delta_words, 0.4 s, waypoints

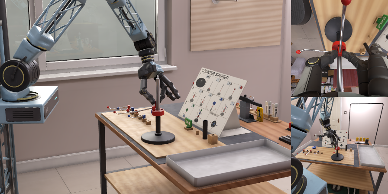R 42 506 2043, 18 92 -33, 92 -5 38, 8, tips 0 -16 175, 30 102 174, 0 15 177, -30 99 175. Base. Camera 702, 0 24 97, 100 1 0

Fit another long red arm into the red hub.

R down 11 tipaway 0 close 8t500518492i500507495m500473487r500500500
